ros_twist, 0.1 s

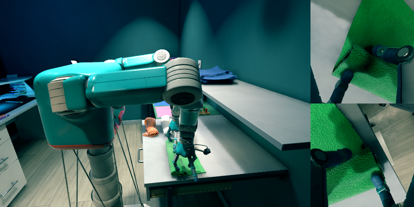R 411 -147 791, -5 0 -100, -96 -29 4, 42, tips 0 -27 123, 96 0 109, 0 28 123, -96 0 108. L 411 67 791, -3 0 -100, 97 -25 -3, 41, tips 0 27 123, 96 0 108, 0 -27 124, -96 0 108. Base. Camera 273 -728 1298, 3 94 -33, 100 -5 -3

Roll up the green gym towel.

right_twist: {linear: {x: -0.005, y: 0.002, z: 0.135}, angular: {x: 0.00, y: -0.66, z: 0.00}}
right_gripper: {position: 0.041}
right_thumb: {thumb_x: 0.000, thumb_y: 0.000, thumb_z: 0.000}
right_index: {index_x: 0.000, index_y: 0.000, index_z: 0.000}
right_middle: {middle_x: 0.000, middle_y: 0.000, middle_z: 0.000}
right_ring: {ring_x: 0.000, ring_y: 0.000, ring_z: 0.000}
left_twist: {linear: {x: -0.015, y: -0.003, z: 0.124}, angular: {x: 0.04, y: -0.55, z: 0.00}}
left_gripper: {position: 0.041}
left_thumb: {thumb_x: 0.000, thumb_y: 0.000, thumb_z: 0.000}
left_index: {index_x: 0.000, index_y: 0.000, index_z: 0.000}
left_middle: {middle_x: 0.000, middle_y: 0.000, middle_z: 0.000}
left_ring: {ring_x: 0.000, ring_y: 0.000, ring_z: 0.000}
cmd_vel: {linear: {x: 0.000, y: 0.000}, angular: {z: 0.00}}
